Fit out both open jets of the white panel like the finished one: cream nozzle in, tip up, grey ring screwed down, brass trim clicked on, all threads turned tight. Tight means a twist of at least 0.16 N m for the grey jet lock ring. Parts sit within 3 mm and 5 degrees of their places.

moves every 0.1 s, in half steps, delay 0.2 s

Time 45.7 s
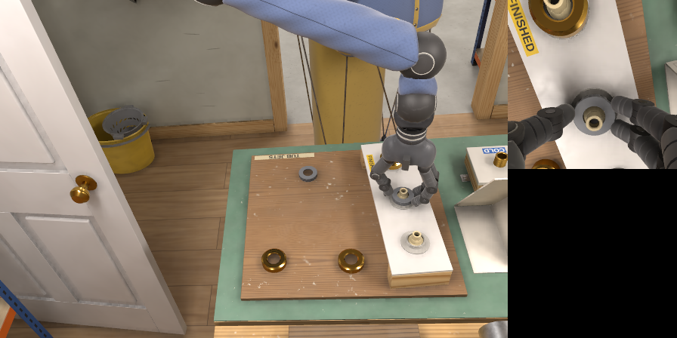C545 R560725438500600500586500448042t500468677i515531678m485533678e468602483

R501498503499598502500
R501498503500594500500
R501498503498562499500
R501496503500524500500
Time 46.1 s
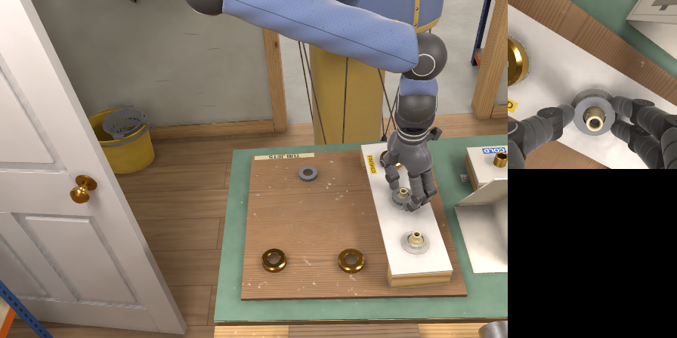C545 R560725438500600501521500402042t500468677i515531678m485533678e467605482

R499496504500504500500
hold
R501496503500500500500
hold
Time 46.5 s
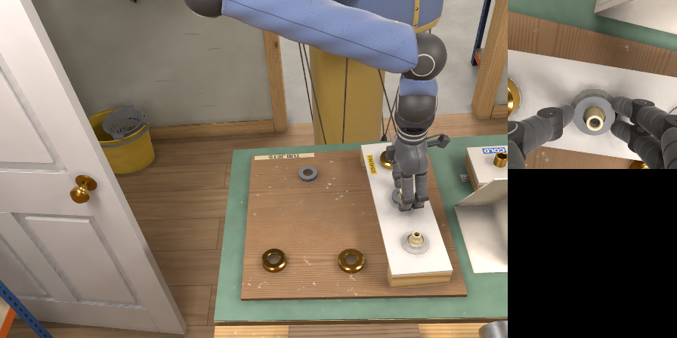C545 R560725438501600500510500400042t500468677i515531678m485533678e466605482

hold
hold
R501498503500498500500
R501498503499494502500t500503499i500498499m500498499e508486501
R501498503499486502500t500499500i500501500m500501500
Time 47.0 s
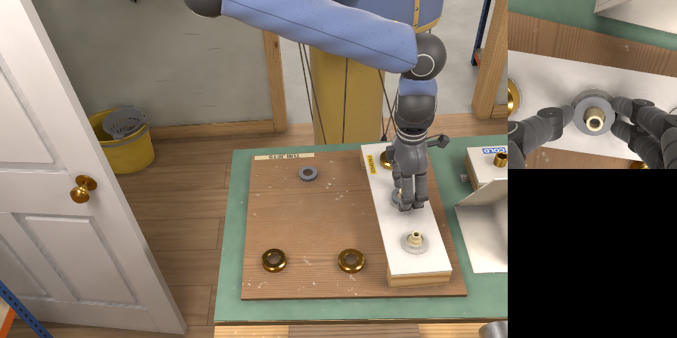C545 R560725438501600500510500400042t500468677i515531678m485533678e466605482

R501498504500472500500t500498500i500502500m500502500
R501498504500444500500t500497500i500503500m500503500
R499498504500416500500t500496500i500504500m500504500e504492501
R499496502500404500500t500494500i500505500m500504500
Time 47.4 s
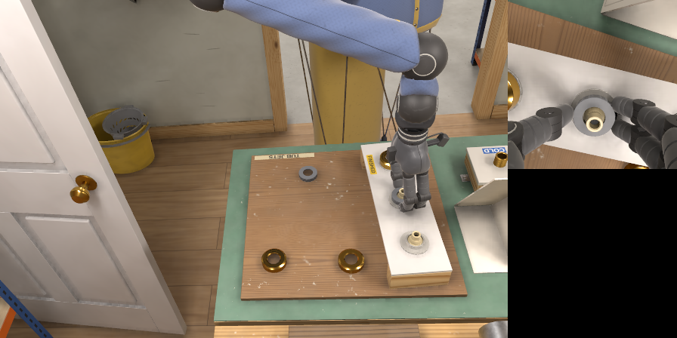C545 R560725438500600500526500403045t500466677i515532678m485535678e468602483

R499496502500404500500t500496500m500502500
R499496502500404500500e506488502
R499496502500402500500
R499498502501402498500
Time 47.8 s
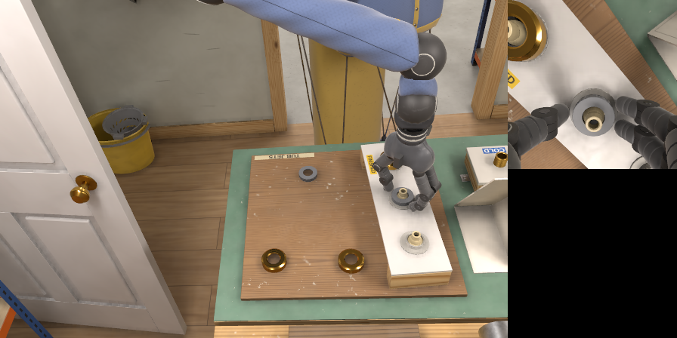C545 R560725438500600500582500443055t500461677i515537678m485538678e470598484

R501496503501404498500e508486503
R499496502500404500500
R500496500500404500500e512486502
R502496501500404500500
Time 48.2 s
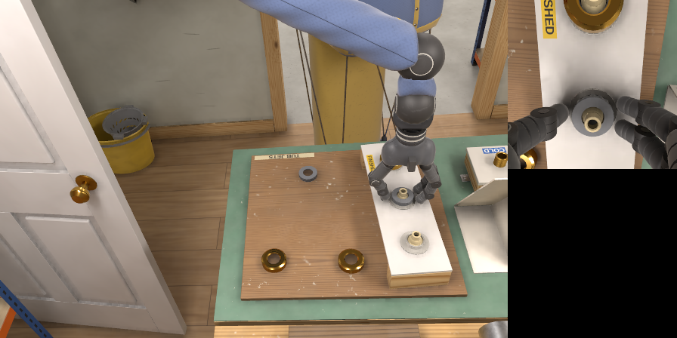C545 R560725438500600500598500521055t500461677i515538678m485538678e471594485

R502498501500404500500
R502496501500402500500e513486500
R501496503500402500500
R502496501500404500500
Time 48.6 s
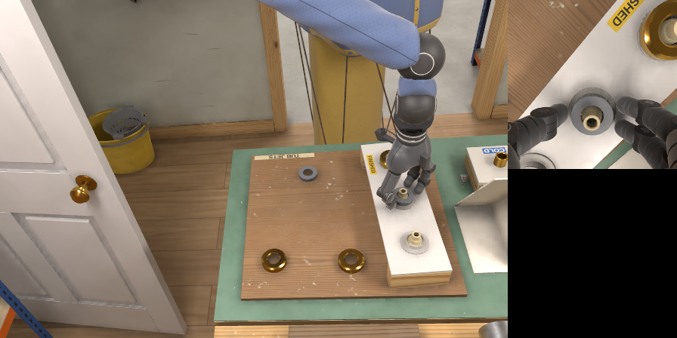C545 R560725437500600500560500580055t500461677i515538678m485538678e474589485

R502498501500404500500
R504496501501404498500e512486502
R503496503501402498500
R501498503500402500500
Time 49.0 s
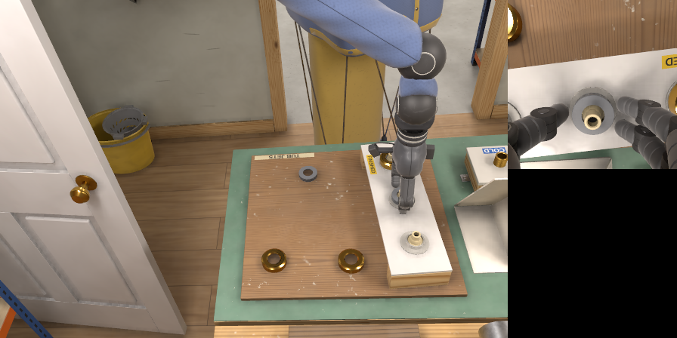C545 R560725437500600500501500600055t500461677i515538678m485538678e478584487

R501498503498404499500
R503496503500402500500e516484503
R503494503500400500500
R501496503501398498500
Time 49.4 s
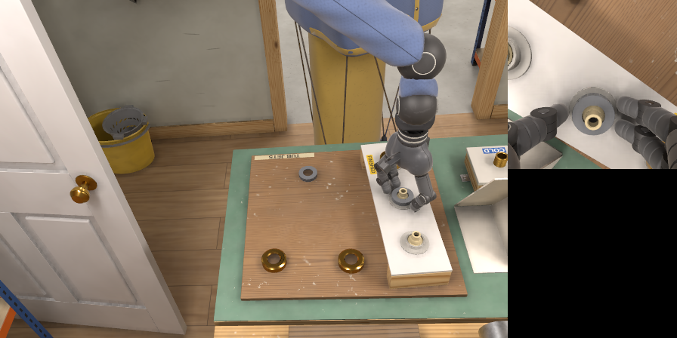C545 R560725437500600500434500575055t500461677i515538678m485538678e482579488

R503496503501398498500
R503496505500400500500
R503498505500398500500e526480505
R503496505501398498500
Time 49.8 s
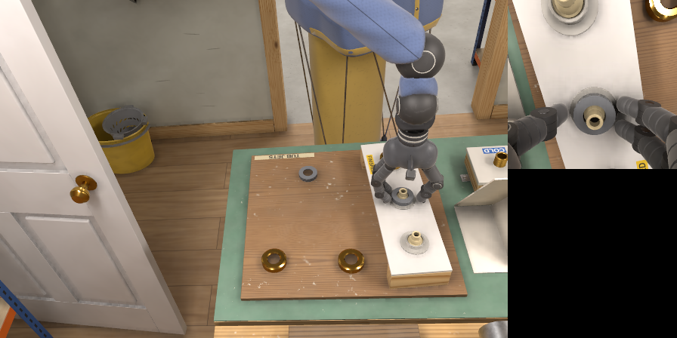C545 R561725437500600500400500509055t500461677i515538678m485538678e488573490

R501496504501400498500
R501496504500400500500e518488502
R501498504500402500500e506502496
R501498503500428500500
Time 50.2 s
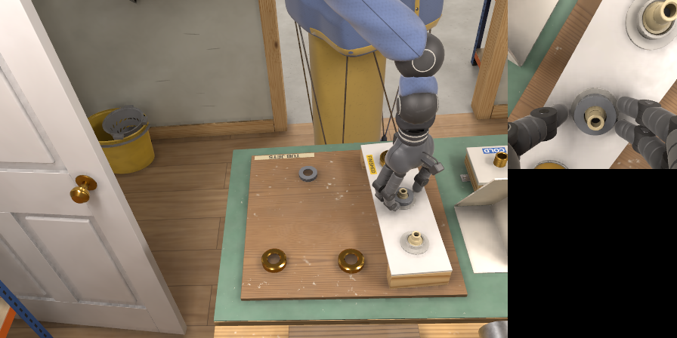C545 R561725438500600500427500431055t500461677i515538678m485538678e493568492

R501498503500468500500
hold
R501496504500500500500
hold
